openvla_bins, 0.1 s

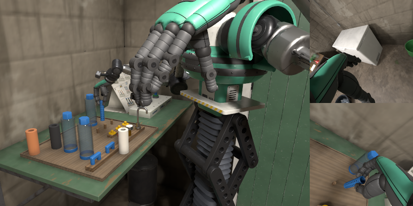R -278 -3 1248, -2 96 30, -81 -18 56, 13, tips 15 31 124, 24 58 125, 6 60 125, -10 40 58, -21 40 53. L 32 -20 332, -1 95 30, 90 -12 41, 96, tips 15 12 123, 21 -106 124, 4 -106 125, -13 -107 122, -28 -104 102. Base. Camera 542, 1 -95 -30

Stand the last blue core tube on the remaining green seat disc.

137 121 143 128 132 131 0 128 128 128 128 128 128 128 128 128 128 128 128 128 128 128 128 128 128 128 128 128 255 128 128 128 128 128 128 128 128 128 128 128 128 128 128 128 128 128 128
